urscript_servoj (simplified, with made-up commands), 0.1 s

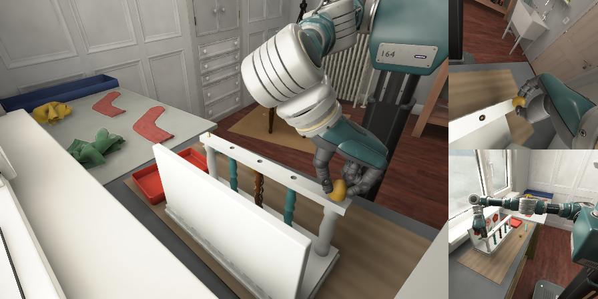R joints 89 -10 -73 7 109 -104 -108, 626 64 216, -1 2 -100, -64 77 2, 18, tips 15 30 124, 24 65 126, 6 63 124, -10 43 56, -22 42 50. Torso joints 711. Base. Camera 952 134 484, -59 -59 -55, -68 73 -5
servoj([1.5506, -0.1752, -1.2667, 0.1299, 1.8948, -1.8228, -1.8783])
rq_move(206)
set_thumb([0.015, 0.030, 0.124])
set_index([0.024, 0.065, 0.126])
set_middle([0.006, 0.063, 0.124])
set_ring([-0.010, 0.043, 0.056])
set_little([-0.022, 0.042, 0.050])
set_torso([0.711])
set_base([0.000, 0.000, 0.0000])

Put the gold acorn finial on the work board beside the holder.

servoj([1.5607, -0.2044, -1.2739, 0.0744, 1.8872, -1.8293, -1.9058])
rq_move(245)
set_thumb([0.017, 0.048, 0.119])
set_index([0.022, 0.053, 0.122])
set_middle([0.006, 0.056, 0.122])
set_ring([-0.010, 0.042, 0.056])
set_little([-0.021, 0.041, 0.051])
set_base([0.000, 0.000, 0.0002])
